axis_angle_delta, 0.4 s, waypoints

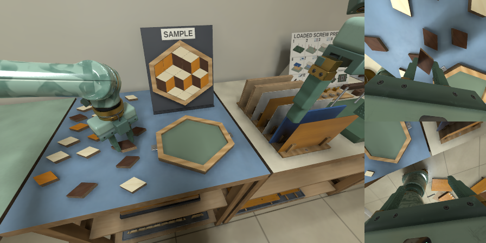R 379 -256 280, 0 0 -100, 0 -100 0, 110. L 512 158 71, -1 1 -100, 72 -69 -1, 37. Base. Camera 222 -6 421, 73 -5 -68, -7 -100 0

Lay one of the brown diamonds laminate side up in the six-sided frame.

right rotation: 0.68 -0.73 -0.03 0.1
left position: 0.2 -9.3 -0.1; rotation: -0.01 0.01 -1.00 24.5; gripper: 2.7
base: 0.0 0.0 0.0
